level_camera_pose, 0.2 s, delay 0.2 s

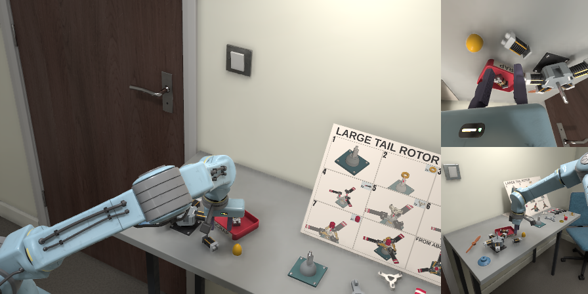R 5 1022 1193, -1 99 11, -100 -1 2, 35. Camera 1092, 1 54 84, 100 -2 0
R501756548499599511400499502035

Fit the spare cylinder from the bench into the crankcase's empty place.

R497759543500600501418501442035
